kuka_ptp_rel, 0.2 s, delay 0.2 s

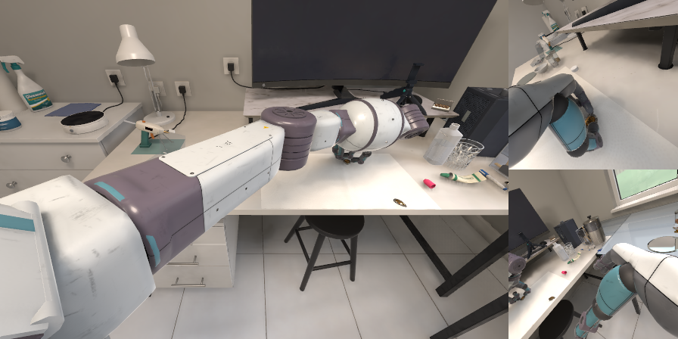R joints 97 76 -69 130 -146 38 -60, 720 -212 146, 35 75 -57, 91 -41 1, 119, tips 21 -14 152, 30 129 154, 6 130 155. L joints 119 14 -89 39 -126 107 -42, 986 279 8, 14 9 -99, 40 -92 -3, 11, tips 24 -35 134, 26 -78 136, 9 -54 82. Torso joints 275. Camera 241 61 487, 56 56 -61, 71 -71 0

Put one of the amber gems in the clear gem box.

R: PTP_REL {A1 0.08, A2 0.22, A3 0.02, A4 -0.06, A5 0.25, A6 -0.26, A7 -0.11}
L: PTP_REL {A1 2.10, A2 7.40, A3 -3.28, A4 13.94, A5 2.94, A6 -0.41, A7 8.72}
L: GRIP(0.0)
SET_torso({t1 -1.2})
